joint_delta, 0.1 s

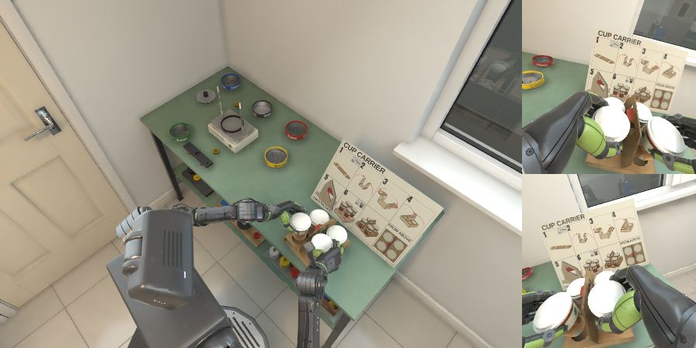R joints 22 25 -36 118 12 -66 91, 509 -52 143, 30 68 -67, 91 -42 -2, 60, tips 14 9 124, 21 84 125, 4 84 125, -12 79 122, -27 81 109. L joints 21 26 -35 119 11 -66 90, 506 56 143, 30 -68 -67, -91 -42 3, 61, tips 15 -11 124, 21 -87 125, 4 -85 125, -12 -82 122, -28 -84 109. Torso joints 433. Base. Camera 56 -347 1266, 34 48 -81, 79 -61 -3

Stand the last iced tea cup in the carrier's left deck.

R483507510498509529505485t501522498i499488500m500493499r501497499l500500500 L485503507494505529505485t502480497i500513500m501506500r499501500 B500500500
